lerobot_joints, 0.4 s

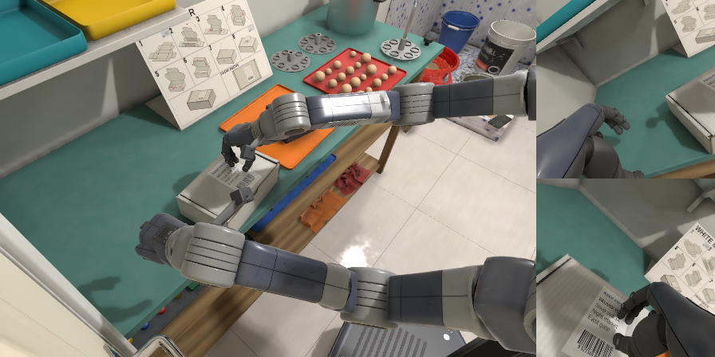R joints 0 61 -60 60 18 -73 55, 644 20 916, 5 0 -100, 100 -4 5, 19, tips 15 30 125, 23 64 126, 6 64 125, -10 40 66, -21 39 60. L joints -2 38 30 91 8 -87 -24, 588 293 972, 14 -14 -98, -99 0 -14, 62, tips 15 -8 125, 24 -85 126, 6 -86 126, -10 -41 66, -21 -39 60. Torso joints 605. Base. Camera 288 479 1544, 33 -56 -76, -85 -53 2
{"right_j1.pos": -0.4, "right_j2.pos": 60.6, "right_j3.pos": -60.4, "right_j4.pos": 59.7, "right_j5.pos": 18.0, "right_j6.pos": -72.7, "right_j7.pos": 54.9, "right_grip.pos": 20, "right_thumb_x.pos": 14.9, "right_thumb_y.pos": 29.6, "right_thumb_z.pos": 124.6, "right_index_x.pos": 23.5, "right_index_y.pos": 63.8, "right_index_z.pos": 125.6, "right_middle_x.pos": 6.3, "right_middle_y.pos": 63.7, "right_middle_z.pos": 125.1, "right_ring_x.pos": -9.7, "right_ring_y.pos": 40.3, "right_ring_z.pos": 66.2, "right_little_x.pos": -21.4, "right_little_y.pos": 39.0, "right_little_z.pos": 59.7, "left_j1.pos": -2.1, "left_j2.pos": 38.0, "left_j3.pos": 30.0, "left_j4.pos": 91.3, "left_j5.pos": 8.4, "left_j6.pos": -87.1, "left_j7.pos": -24.3, "left_grip.pos": 65, "left_thumb_x.pos": 14.9, "left_thumb_y.pos": -8.3, "left_thumb_z.pos": 124.9, "left_index_x.pos": 23.5, "left_index_y.pos": -85.2, "left_index_z.pos": 125.6, "left_middle_x.pos": 6.2, "left_middle_y.pos": -85.6, "left_middle_z.pos": 125.5, "left_ring_x.pos": -10.0, "left_ring_y.pos": -40.6, "left_ring_z.pos": 66.1, "left_little_x.pos": -21.2, "left_little_y.pos": -39.3, "left_little_z.pos": 59.8, "t1.pos": 604.5, "forward.pos": 0.0, "left.pos": 0.0, "turn_left.pos": 0.0}

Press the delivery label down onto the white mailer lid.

{"right_j1.pos": -0.6, "right_j2.pos": 59.6, "right_j3.pos": -60.6, "right_j4.pos": 58.5, "right_j5.pos": 17.2, "right_j6.pos": -71.0, "right_j7.pos": 55.2, "right_grip.pos": 19, "right_thumb_x.pos": 15.3, "right_thumb_y.pos": 30.1, "right_thumb_z.pos": 124.0, "right_index_x.pos": 23.6, "right_index_y.pos": 63.3, "right_index_z.pos": 125.8, "right_middle_x.pos": 6.6, "right_middle_y.pos": 62.9, "right_middle_z.pos": 125.1, "right_ring_x.pos": -9.7, "right_ring_y.pos": 40.3, "right_ring_z.pos": 66.2, "right_little_x.pos": -21.2, "right_little_y.pos": 39.0, "right_little_z.pos": 59.8, "left_j1.pos": -2.1, "left_j2.pos": 38.0, "left_j3.pos": 30.0, "left_j4.pos": 91.1, "left_j5.pos": 8.3, "left_j6.pos": -87.0, "left_j7.pos": -24.3, "left_grip.pos": 65, "left_thumb_x.pos": 15.1, "left_thumb_y.pos": -7.7, "left_thumb_z.pos": 124.8, "left_index_x.pos": 23.5, "left_index_y.pos": -85.1, "left_index_z.pos": 125.6, "left_middle_x.pos": 6.2, "left_middle_y.pos": -84.9, "left_middle_z.pos": 125.5, "left_ring_x.pos": -10.0, "left_ring_y.pos": -40.9, "left_ring_z.pos": 66.2, "left_little_x.pos": -20.6, "left_little_y.pos": -38.6, "left_little_z.pos": 59.2, "t1.pos": 604.5, "forward.pos": 0.2, "left.pos": 0.0, "turn_left.pos": 0.0}
